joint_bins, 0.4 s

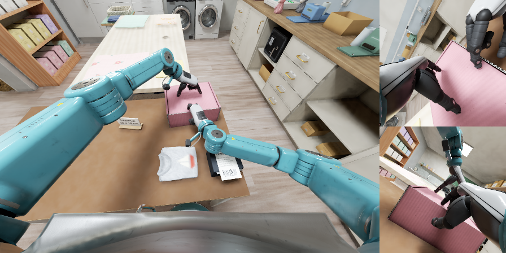R joints 46 26 -77 104 -31 -54 91, 540 0 903, 59 31 -75, 75 13 64, 28, tips 15 17 124, 15 76 126, 6 44 75. L joints 84 0 -79 29 102 -55 -66, 656 0 932, 21 2 -98, -16 99 -1, 72, tips 16 12 123, 15 -106 124, 6 -44 74. Torso joints 319. Base. Head 0 54. Camera 137 0 1364, 58 0 -81, 0 -100 0

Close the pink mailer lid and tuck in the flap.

129 129 129 133 131 125 125 75 128 128 128 128 130 128 128 128 128 126 126 129 124 128 129 125 189 128 128 128 128 128 128 128 128 128 128 128 128 128 128 128
